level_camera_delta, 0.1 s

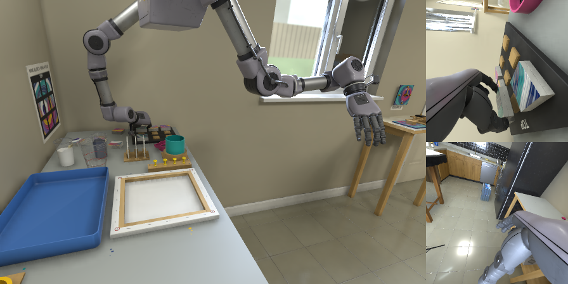R 525 222 705, 30 95 2, -9 5 -100, 96, tips 15 -12 123, 26 105 124, 5 106 125, -16 106 122, -40 102 103. L -375 416 1210, -38 62 69, -83 10 -55, 34, tips 14 -13 124, 23 -79 126, 5 -45 63, -12 -43 56, -28 -40 51. Base. Camera 474, 2 37 93, 100 -6 0

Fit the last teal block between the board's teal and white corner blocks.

R500500500 L500511501500500500485t503486498i499515498m500501501r500500500l500501500 B500500500
